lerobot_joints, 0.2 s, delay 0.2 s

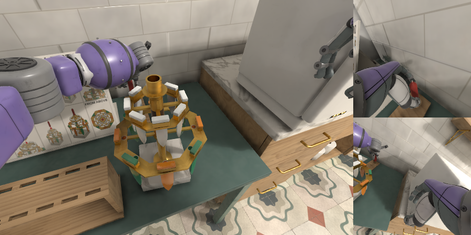R joints 101 52 -23 124 76 -112 38, 459 -221 1074, 0 0 -100, 97 25 0, 41, tips 15 19 124, 23 75 125, 7 75 126, -10 40 66. L joints 115 24 -96 51 46 -79 132, 739 293 833, 42 -1 -91, -4 -100 0, 39, tips 15 -20 125, 23 -74 126, 6 -74 125, -10 -40 67. Torso joints 335. Base. Camera 192 12 1217, 70 10 -71, 14 -99 0
{"right_j1.pos": 101.0, "right_j2.pos": 52.0, "right_j3.pos": -23.3, "right_j4.pos": 123.9, "right_j5.pos": 75.8, "right_j6.pos": -112.0, "right_j7.pos": 38.2, "right_grip.pos": 43, "right_thumb_x.pos": 14.8, "right_thumb_y.pos": 18.5, "right_thumb_z.pos": 124.2, "right_index_x.pos": 23.4, "right_index_y.pos": 74.7, "right_index_z.pos": 125.4, "right_middle_x.pos": 6.6, "right_middle_y.pos": 74.5, "right_middle_z.pos": 125.6, "right_ring_x.pos": -10.0, "right_ring_y.pos": 40.2, "right_ring_z.pos": 66.1, "left_j1.pos": 115.4, "left_j2.pos": 24.5, "left_j3.pos": -95.9, "left_j4.pos": 51.5, "left_j5.pos": 45.8, "left_j6.pos": -79.3, "left_j7.pos": 132.4, "left_grip.pos": 41, "left_thumb_x.pos": 15.1, "left_thumb_y.pos": -19.5, "left_thumb_z.pos": 124.5, "left_index_x.pos": 23.4, "left_index_y.pos": -74.0, "left_index_z.pos": 125.6, "left_middle_x.pos": 6.1, "left_middle_y.pos": -73.7, "left_middle_z.pos": 125.1, "left_ring_x.pos": -9.9, "left_ring_y.pos": -40.1, "left_ring_z.pos": 66.6, "t1.pos": 334.8, "forward.pos": 0.0, "left.pos": 0.0, "turn_left.pos": 0.0}

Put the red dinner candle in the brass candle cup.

{"right_j1.pos": 101.0, "right_j2.pos": 52.0, "right_j3.pos": -23.3, "right_j4.pos": 123.9, "right_j5.pos": 75.8, "right_j6.pos": -112.0, "right_j7.pos": 38.1, "right_grip.pos": 43, "right_thumb_x.pos": 14.8, "right_thumb_y.pos": 18.0, "right_thumb_z.pos": 124.2, "right_index_x.pos": 23.3, "right_index_y.pos": 74.9, "right_index_z.pos": 125.3, "right_middle_x.pos": 6.5, "right_middle_y.pos": 74.3, "right_middle_z.pos": 125.6, "right_ring_x.pos": -10.0, "right_ring_y.pos": 40.2, "right_ring_z.pos": 66.2, "left_j1.pos": 114.4, "left_j2.pos": 24.1, "left_j3.pos": -95.8, "left_j4.pos": 50.6, "left_j5.pos": 45.2, "left_j6.pos": -78.4, "left_j7.pos": 132.8, "left_grip.pos": 41, "left_thumb_x.pos": 15.0, "left_thumb_y.pos": -19.1, "left_thumb_z.pos": 124.6, "left_index_x.pos": 23.4, "left_index_y.pos": -73.4, "left_index_z.pos": 125.6, "left_middle_x.pos": 6.1, "left_middle_y.pos": -73.7, "left_middle_z.pos": 125.4, "left_ring_x.pos": -9.9, "left_ring_y.pos": -39.8, "left_ring_z.pos": 66.5, "t1.pos": 334.8, "forward.pos": -0.1, "left.pos": -0.3, "turn_left.pos": 0.0}
